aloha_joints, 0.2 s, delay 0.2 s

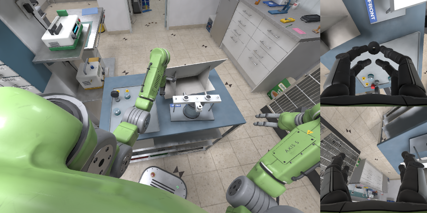R joints 20 -26 86 76 125 142 14, 493 -351 280, 41 -15 -90, 3 99 -15, 126, tips 18 -74 147, 18 74 147, -18 74 147, -18 -74 147. L joints 3 8 53 56 110 159 116, 559 226 158, 0 0 -100, -99 -17 -1, 24, tips 18 20 147, 18 -20 147, -18 -13 145, -18 13 145. Torso joints 782. Base. Head 23 57. Camera 98 27 766, 50 21 -84, 39 -92 0
[0.059, 0.137, 0.933, 0.976, 1.917, 2.780, 2.031, 0.19, 0.018, 0.020, 0.147, 0.018, -0.020, 0.147, -0.018, -0.013, 0.145, -0.018, 0.013, 0.145, 0.357, -0.450, 1.493, 1.329, 2.173, 2.480, 0.245, 1.00, 0.018, -0.074, 0.147, 0.018, 0.074, 0.147, -0.018, 0.074, 0.147, -0.018, -0.074, 0.147, 0.782, 0.000, 0.000, 0.000, 0.406, 0.998]

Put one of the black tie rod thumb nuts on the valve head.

[-0.073, -0.009, 1.383, 0.690, 1.823, 2.885, 2.003, 0.07, 0.018, 0.014, 0.145, 0.018, -0.013, 0.145, -0.018, -0.014, 0.145, -0.018, 0.013, 0.144, 0.356, -0.449, 1.492, 1.329, 2.174, 2.479, 0.246, 1.00, 0.018, -0.074, 0.147, 0.018, 0.074, 0.147, -0.018, 0.074, 0.147, -0.018, -0.074, 0.147, 0.782, 0.000, 0.000, 0.000, 0.404, 0.998]
